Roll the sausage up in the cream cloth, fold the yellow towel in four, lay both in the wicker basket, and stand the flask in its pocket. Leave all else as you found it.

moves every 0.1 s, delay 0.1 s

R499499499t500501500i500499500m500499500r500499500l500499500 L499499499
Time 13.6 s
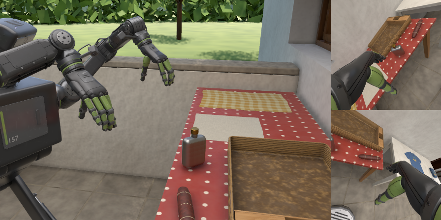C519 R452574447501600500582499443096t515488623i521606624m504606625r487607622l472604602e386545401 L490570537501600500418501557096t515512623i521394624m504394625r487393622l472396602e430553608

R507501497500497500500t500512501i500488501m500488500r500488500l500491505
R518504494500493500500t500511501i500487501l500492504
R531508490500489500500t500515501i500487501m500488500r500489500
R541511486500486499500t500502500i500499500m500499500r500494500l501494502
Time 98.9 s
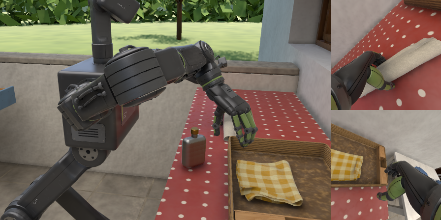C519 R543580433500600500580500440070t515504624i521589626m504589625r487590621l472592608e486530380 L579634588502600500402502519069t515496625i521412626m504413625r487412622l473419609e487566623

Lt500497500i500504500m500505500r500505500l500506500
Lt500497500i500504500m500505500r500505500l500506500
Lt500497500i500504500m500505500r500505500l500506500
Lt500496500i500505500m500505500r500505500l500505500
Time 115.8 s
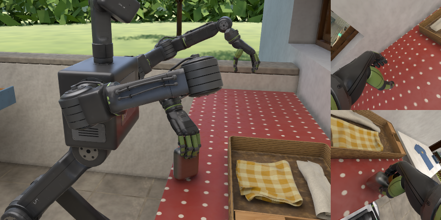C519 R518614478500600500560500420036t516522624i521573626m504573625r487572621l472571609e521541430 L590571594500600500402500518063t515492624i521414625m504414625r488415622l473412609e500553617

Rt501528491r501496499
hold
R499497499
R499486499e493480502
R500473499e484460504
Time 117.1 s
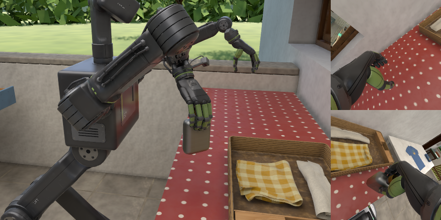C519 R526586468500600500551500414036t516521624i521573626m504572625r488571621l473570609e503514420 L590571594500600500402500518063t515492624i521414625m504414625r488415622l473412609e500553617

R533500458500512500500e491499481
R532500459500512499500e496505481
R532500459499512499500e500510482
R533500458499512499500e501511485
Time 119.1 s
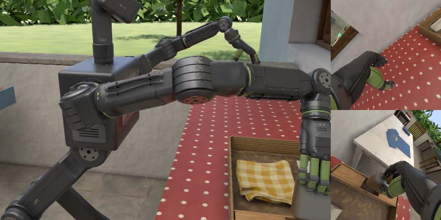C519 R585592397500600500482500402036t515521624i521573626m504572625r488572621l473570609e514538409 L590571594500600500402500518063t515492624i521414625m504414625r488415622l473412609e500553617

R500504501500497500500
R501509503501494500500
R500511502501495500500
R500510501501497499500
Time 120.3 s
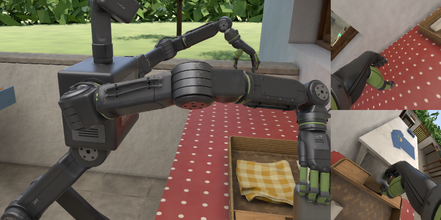C519 R586600399501600501489501401036t514521624i521572625m504572625r488572621l472571610e514541407 L590571594500600500402500518063t515492624i521414625m504414625r488415622l473412609e500553617

R499492499t502529491r500497500
R499490499500501503500
R499489500500502505500
R499491501500501506500r500496499
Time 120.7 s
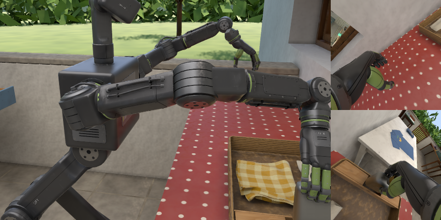C519 R586597398498600501488501401036t515521624i521572626m504572625r488572622l473571609e514540408 L591571594500600500402500518063t515492624i521414625m504414625r488415622l473412609e500553617

R498493500500501506500
R498495499
hold
hold
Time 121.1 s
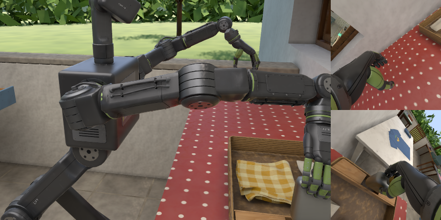C519 R586596399491600502487500401036t515521624i521572626m504572625r488571622l473570609e517543414 L591571595500600500402500518063t515492624i521414625m504414625r488415622l473412609e500553617

hold
hold
hold
R498497499
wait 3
R497501499500499499500
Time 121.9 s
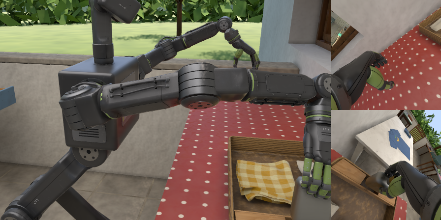C519 R586596399491600502486500401036t515521624i521572626m504572625r488571622l473570609e517542413 L591571594500600500402500518063t515492624i521414625m504414625r488415622l473412609e500553617

R497504499501498498500
R497505499
R498506499
R498507499
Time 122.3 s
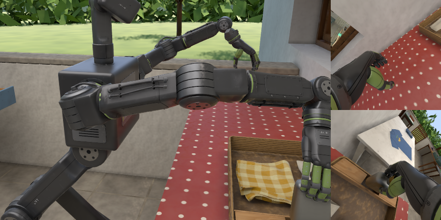C519 R586598398493600502488501401036t515521624i521572626m504572625r488571622l473570609e516542411 L591571594500600500402500518063t515492624i521414625m504414625r488415622l473412609e500553617

R498507499
hold
hold
hold
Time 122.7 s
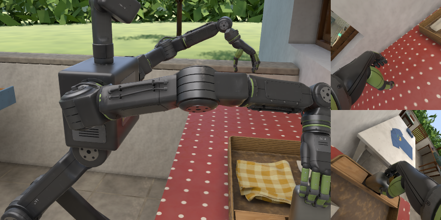C519 R586601398493600502488501401036t515521624i521572626m504572625r488571622l473570609e516543410 L591571594500600500402500518063t515492624i521414625m504414625r488415622l473412609e500553617

R499507500
R499517500l499498500
R498521500
R498518499
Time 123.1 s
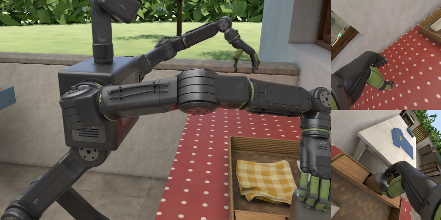C519 R586605399493600502488501401036t515521624i521572626m504572625r488571622l473570609e517545410 L590571594500600500402500518063t515492624i521414625m504414625r488415622l473412609e500553617

R498515499
R498510499
R499504499
hold
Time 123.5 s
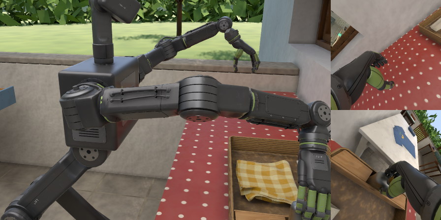C519 R585613398493600502488501401036t515521624i521572625m504572625r488571622l472570610e517549409 L591571594500600500402500518063t515492624i521414625m504414625r488415622l473412609e500553617

R499499500
hold
R499500500t501522494i500488497m500493498r500498500
R499499500t500508499i500496500m500498500r500499500l500499500
R499498500t500499500i500501500m500501500r500501500l500501500
Rt500497500i500503500m500503500r500503500l500504500
Rt500496500i500505500m500505500r500505500l500506500
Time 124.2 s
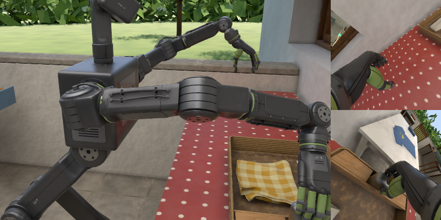C519 R586613398493600502488501401039t515520625i521573626m504573626r488572622l472570610e517549410 L590571594500600500402500518063t515492624i521414625m504414625r488415622l473412609e500553617

R498498499t500484499i500516499m500516499r500515500l500519499
Rt500487500i500516499m500514500l500516499
Rt500491500i500509500m500508500l500511499
Rt500498500i499500500
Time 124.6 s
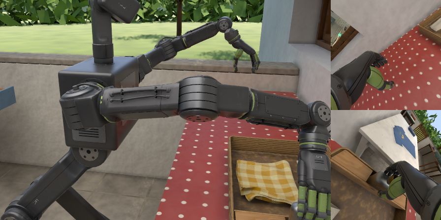C519 R586612399493600502488501401064t515508624i521587625m504586625r487585622l472587609e517549409 L591571594500600500402500518063t515492624i521414625m504414625r488415622l473412609e500553617

Ri500497500
R499498499t500501500i500498500
R499489499
R499478500
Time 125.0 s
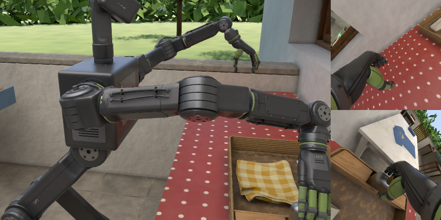C519 R586612398493600502488501401067t515506624i521588625m504588626r487588622l472590609e517549409 L591571594500600500402500518063t515492624i521414625m504414625r488415622l473412609e500553617

R498468500
R498464500
R496463499
R492465500
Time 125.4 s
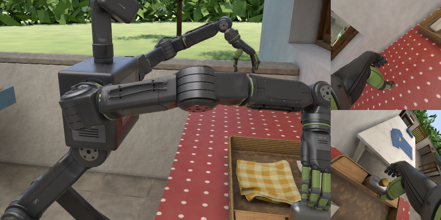C519 R585598399493600502488501401066t515506624i521587625m504588626r487588622l472590609e516543410 L590571595500600500402500518063t515492624i521414625m504414625r488415622l473412609e500553617

R481469502
R469473505
R462478505
R460482505
